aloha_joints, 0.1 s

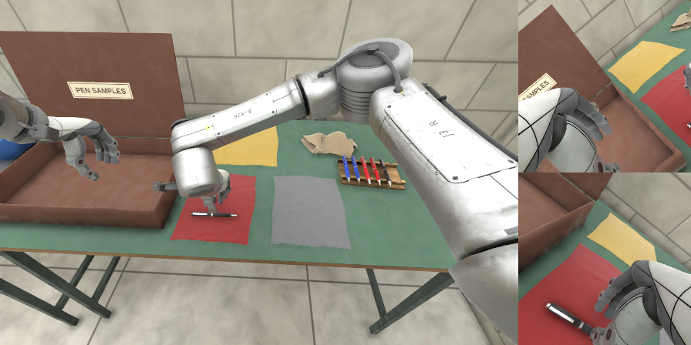R joints 97 24 -93 98 -118 80 -69, 547 63 871, -5 0 -100, 98 -20 -5, 21, tips 16 32 134, 26 69 136, 7 69 135, -11 43 71. L joints 73 90 -63 116 -97 58 -146, 552 292 1032, 0 0 -100, -97 26 0, 39, tips 14 -23 134, 25 -78 136, 6 -78 135, -11 -79 131. Torso joints 668. Base. Camera 135 -8 1373, 72 -9 -69, -12 -99 0
[1.278, 1.566, -1.102, 2.018, -1.687, 1.014, -2.549, 0.38, 0.014, -0.023, 0.134, 0.025, -0.078, 0.136, 0.006, -0.078, 0.135, -0.011, -0.079, 0.131, 1.687, 0.415, -1.618, 1.705, -2.053, 1.403, -1.201, 0.20, 0.016, 0.032, 0.134, 0.026, 0.069, 0.136, 0.007, 0.069, 0.135, -0.011, 0.043, 0.071, 0.668, 0.000, 0.000, 0.000]

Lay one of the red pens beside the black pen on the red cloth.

[1.278, 1.565, -1.102, 2.019, -1.688, 1.015, -2.548, 0.38, 0.014, -0.023, 0.134, 0.025, -0.079, 0.135, 0.006, -0.078, 0.135, -0.011, -0.080, 0.131, 1.707, 0.493, -1.608, 1.746, -2.015, 1.428, -1.192, 0.20, 0.015, 0.032, 0.134, 0.026, 0.069, 0.136, 0.007, 0.068, 0.135, -0.011, 0.043, 0.072, 0.668, 0.000, 0.000, 0.000]
